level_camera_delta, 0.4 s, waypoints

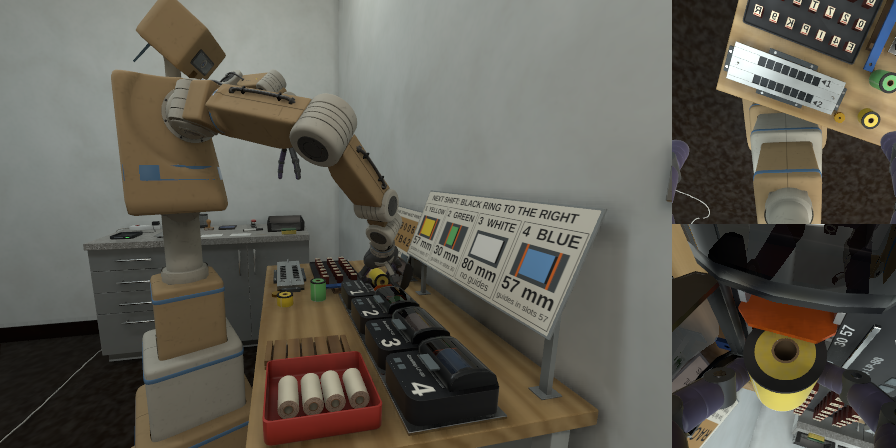R 122 292 826, 6 74 68, -95 24 -18, 40, tips 0 -29 146, 0 28 146. L -164 4 1052, 0 100 0, 55 0 -84, 126, tips 0 75 146, 0 -74 147. Base. Camera 367, 0 16 99, 100 1 0

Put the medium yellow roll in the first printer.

R502508501500500504487t500499500i500501500 L500500500 B500500500
